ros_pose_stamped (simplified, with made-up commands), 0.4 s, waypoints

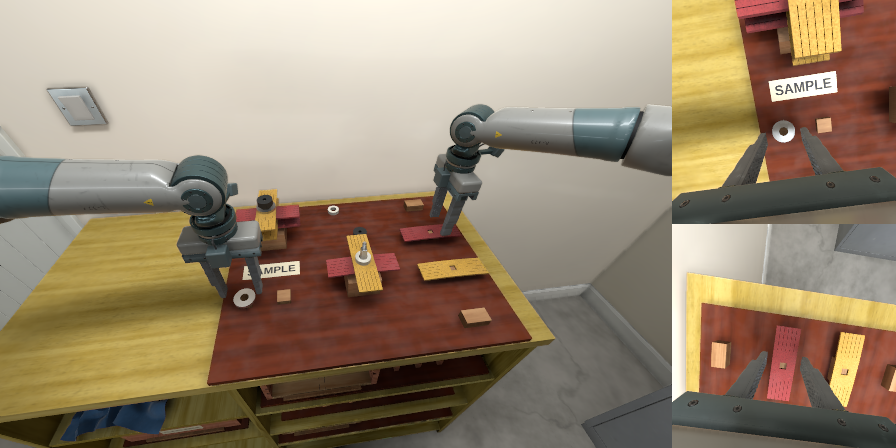R 641 -357 71, 0 0 -100, -100 0 0, 61. L 498 143 68, 0 0 -100, 0 -100 0, 62. Base. Camera 139 -12 558, 73 -10 -67, -13 -99 0
right_pose: {position: {x: 0.6407, y: -0.3571, z: 0.0706}, orientation: {x: 0.707, y: -0.708, z: 0.000, w: 0.001}}
right_gripper: {position: 0.0609}
left_pose: {position: {x: 0.4984, y: 0.1425, z: 0.0677}, orientation: {x: -1.000, y: 0.000, z: 0.000, w: 0.002}}
left_gripper: {position: 0.0616}
base: {forward: 0.0000, left: 0.0000, turn_left: 0.000}

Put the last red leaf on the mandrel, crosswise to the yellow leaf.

right_pose: {position: {x: 0.6400, y: -0.3572, z: 0.0418}, orientation: {x: 0.707, y: -0.708, z: 0.000, w: 0.001}}
left_pose: {position: {x: 0.4985, y: 0.1425, z: 0.0676}, orientation: {x: -1.000, y: 0.000, z: 0.000, w: 0.002}}
base: {forward: 0.0002, left: 0.0001, turn_left: 0.000}
